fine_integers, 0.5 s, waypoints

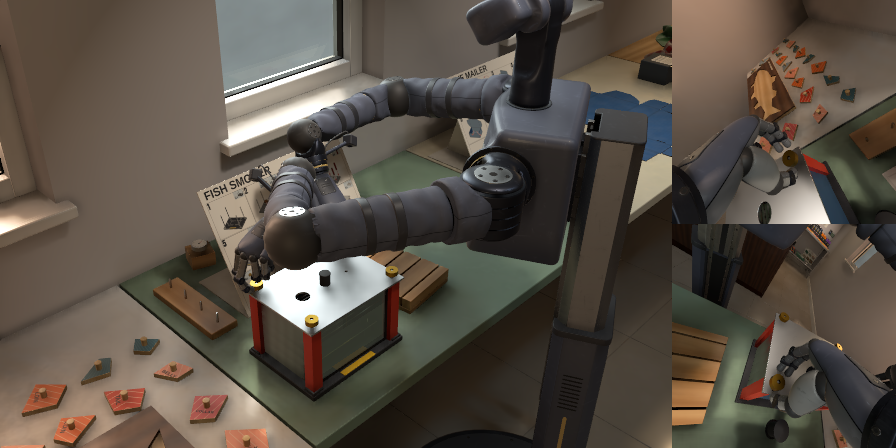R 412 43 194, 0 0 -100, -75 66 0, 32, tips 15 23 125, 24 70 125, 6 70 125, -10 40 66, -22 39 60. L 501 241 193, 0 0 -100, -39 -92 0, 32, tips 15 -24 124, 24 -70 125, 6 -71 125, -10 -40 66, -21 -39 60. Base. Camera -74 1307 1062, 30 -79 -53, -94 -35 -1
41151,4310,19447,-13008,28578,-3,3199,1517,2329,12469,2375,7036,12546,592,7020,12510,-981,4016,6624,-2163,3866,5988,50147,24149,19345,-30733,6318,42,3193,1505,-2378,12404,2355,-7049,12534,583,-7093,12485,-978,-4041,6617,-2094,-3910,5968,0,0,0

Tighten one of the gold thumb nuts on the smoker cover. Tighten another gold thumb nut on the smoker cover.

41168,4306,18656,-13006,28570,2,3222,1537,2339,12471,2378,7028,12548,595,7012,12513,-987,4020,6592,-2143,3864,5996,50167,24182,18662,-30732,6315,43,3239,1497,-2375,12412,2353,-6972,12532,585,-7110,12485,-967,-4047,6575,-2063,-3913,5921,7,-3,1
